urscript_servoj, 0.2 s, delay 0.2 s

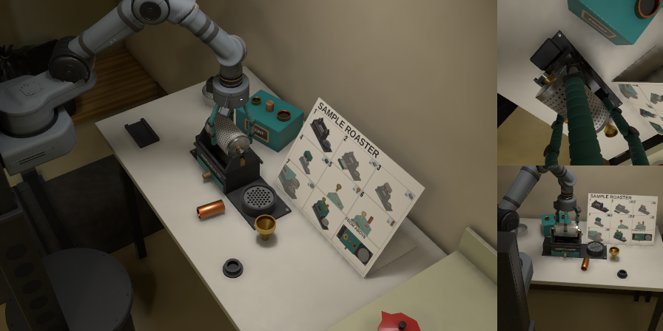R joints -10 43 45 91 -13 52 -137, 564 -193 149, 0 1 -100, 100 0 0, 103. Torso joints 774. Base. Camera -123 -1347 1368, 38 59 -71, 84 -54 0
servoj([-0.1733, 0.7426, 0.7920, 1.5846, -0.2235, 0.9040, -2.3870])
rq_move(49)
set_torso([0.774])
set_base([0.000, 0.000, 0.0000])

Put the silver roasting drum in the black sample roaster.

servoj([-0.2182, 0.7996, 0.8300, 1.5567, -0.2197, 0.8933, -2.3966])
rq_move(66)
set_torso([0.776])
